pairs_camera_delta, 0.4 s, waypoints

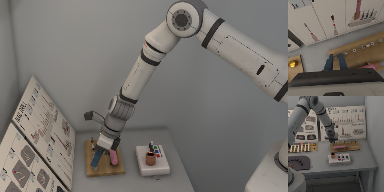R -167 223 1306, -43 83 36, 9 -36 93, 17. Camera 724, 0 -93 -36

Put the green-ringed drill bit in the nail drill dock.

position x=+0 y=+0 z=+0 grip=-16
